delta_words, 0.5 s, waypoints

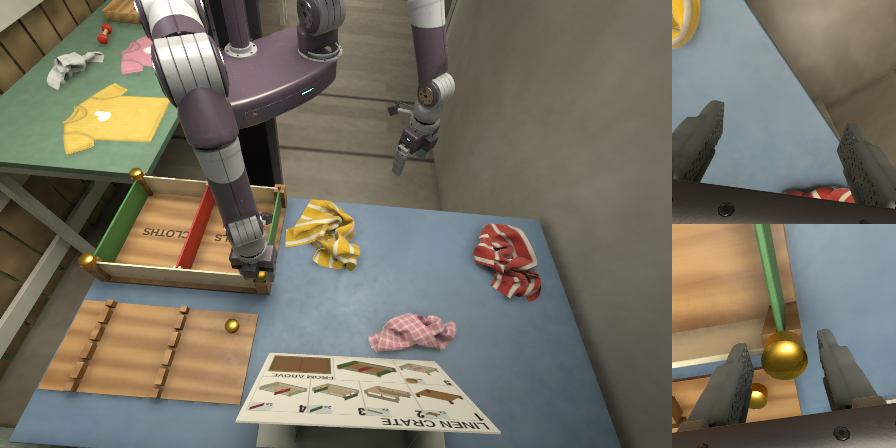R -147 736 330, -1 100 1, 100 1 -6, 54. L 248 621 634, 0 100 0, 75 0 66, 94. Base. Camera 1644, 5 83 55, 100 -6 0

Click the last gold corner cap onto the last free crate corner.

R left 3 up 25 near 5 tipaway 0 L right 0 tipaway 0 B500500500
